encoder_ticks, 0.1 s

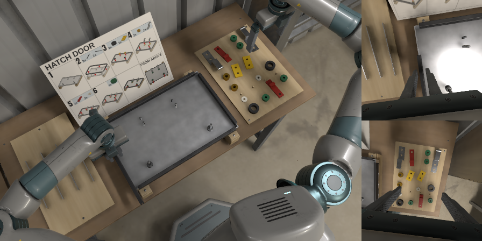R joints 99 66 -84 95 -85 104 -149, 573 -481 193, 0 0 -100, -1 -100 0, 128. L joints 90 43 -89 120 -90 90 -103, 519 187 77, 0 0 -100, 0 -100 0, 26. Torso joints 676. Base. Camera 138 155 1169, 31 -20 -93, -53 -85 0
3177,2797,1097,3134,1085,3235,351,128,3074,2538,1031,3411,1028,3076,874,26,676,0,0,2048

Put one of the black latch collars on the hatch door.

3173,2803,1097,3152,1087,3231,363,128,3078,2547,1033,3411,1033,3080,866,26,676,0,0,2048
